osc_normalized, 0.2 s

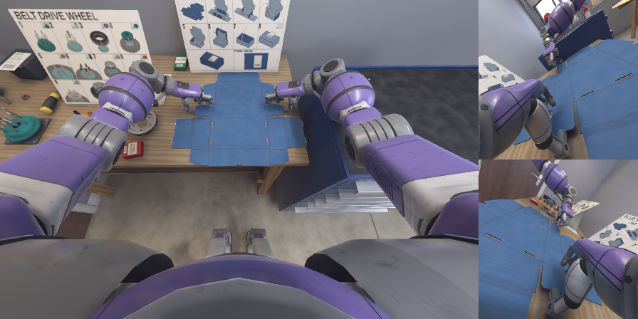R 550 -152 19, 5 23 -97, 19 95 24, 32, tips 16 13 108, 16 78 107, 6 44 74, -10 40 66. L 547 154 18, 6 -23 -97, -22 95 -23, 33, tips 15 -13 108, 16 -78 108, 6 -43 74, -10 -40 66. Base. Head 0 66. Camera 83 0 535, 41 0 -91, 0 -100 0

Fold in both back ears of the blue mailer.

[-0.001, 0.037, 0.099, 0.140, -0.026, -0.001, 0.39, 0.004, 0.009, -0.008, 0.000, 0.000, 0.000, 0.000, 0.000, 0.000, 0.000, 0.000, 0.000, 0.002, -0.039, 0.099, -0.151, -0.041, 0.002, 0.40, 0.001, -0.006, -0.007, 0.000, 0.000, 0.000, 0.000, 0.000, 0.000, 0.000, 0.000, 0.000, 0.000, 0.000, 0.000, 0.000, 0.000]
